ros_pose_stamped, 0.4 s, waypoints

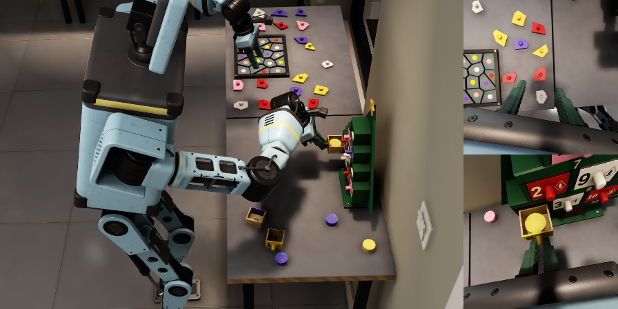R 538 90 112, 57 1 -82, 0 -100 0, 10. L 347 398 202, 33 -9 -94, -25 -97 0, 51. Base. Camera 283 -1342 1639, -1 67 -74, 100 -1 -3
right_pose: {position: {x: 0.5379, y: 0.0897, z: 0.1117}, orientation: {x: -0.953, y: -0.001, z: -0.301, w: 0.003}}
right_gripper: {position: 0.0096}
left_pose: {position: {x: 0.3466, y: 0.3984, z: 0.2021}, orientation: {x: 0.977, y: -0.126, z: 0.171, w: 0.023}}
left_gripper: {position: 0.0507}
base: {forward: 0.0000, left: 0.0000, turn_left: 0.000}

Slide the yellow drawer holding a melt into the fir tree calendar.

right_pose: {position: {x: 0.5675, y: 0.0900, z: 0.1119}, orientation: {x: -0.954, y: -0.002, z: -0.301, w: -0.001}}
right_gripper: {position: 0.0070}
left_pose: {position: {x: 0.3462, y: 0.3983, z: 0.2017}, orientation: {x: 0.977, y: -0.126, z: 0.171, w: 0.023}}
base: {forward: 0.0004, left: -0.0004, turn_left: 0.000}
